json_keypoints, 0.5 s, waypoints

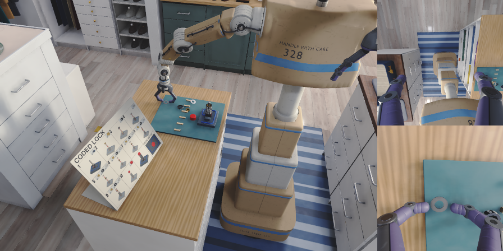R -78 -673 11, 0 0 -100, 4 100 0, 35, tips 0 -26 129, 0 25 130. L 396 82 616, 1 0 -100, 0 -100 0, 126, tips 0 75 146, 0 -74 147. Base. Camera 1119 -258 1062, -69 -16 -70, -22 98 -1
{"right": {"points": [-77.8, -673.6, 131.0, -79.0, -700.8, 11.0, -77.1, -646.1, 11.1], "thumb": [0.0, -26.4, 129.4], "index": [0.0, 24.8, 130.1]}, "left": {"points": [394.3, 82.2, 736.1, 395.7, 9.2, 616.1, 396.0, 155.3, 616.2], "thumb": [0.0, 74.5, 146.0], "index": [0.0, -74.1, 146.5]}, "base": [0.0, 0.0, 0.000]}

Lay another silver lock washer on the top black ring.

{"right": {"points": [-77.9, -673.1, 127.7, -79.0, -696.2, 7.8, -77.3, -651.1, 7.6], "thumb": [0.0, -21.3, 130.1], "index": [0.0, 19.4, 130.3]}, "left": {"points": [394.6, 82.2, 736.0, 396.0, 9.2, 616.0, 396.3, 155.3, 616.0]}}
